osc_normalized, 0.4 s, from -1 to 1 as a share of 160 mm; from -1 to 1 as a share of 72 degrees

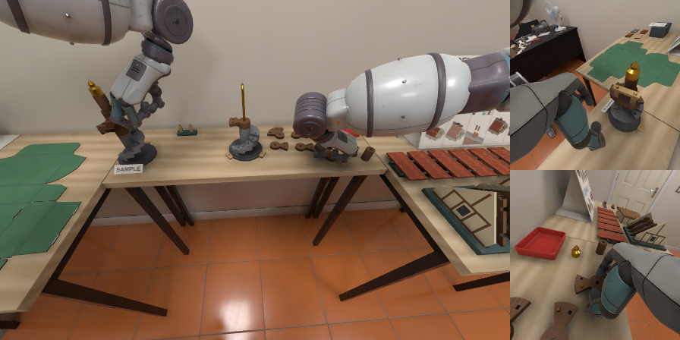R 695 -304 -1, 28 -8 -96, -25 -97 1, 17, tips 25 32 133, 26 84 135, 9 54 84. L 721 276 164, 24 24 -94, 86 -50 10, 26, tips 24 -26 133, 25 -90 135, 9 -54 93. Base. Camera 256 -5 431, 68 -4 -73, -6 -100 0

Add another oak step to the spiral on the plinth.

[0.000, 0.002, 0.085, 0.000, 0.000, 0.000, 0.96, 0.000, 0.000, 0.000, 0.000, 0.000, 0.000, 0.000, 0.006, -0.022, -0.036, -0.027, 0.013, 0.000, 0.000, 0.028, 0.57, 0.000, 0.000, 0.000, 0.000, 0.000, 0.000, 0.000, 0.000, 0.000, 0.000, 0.000, 0.000]
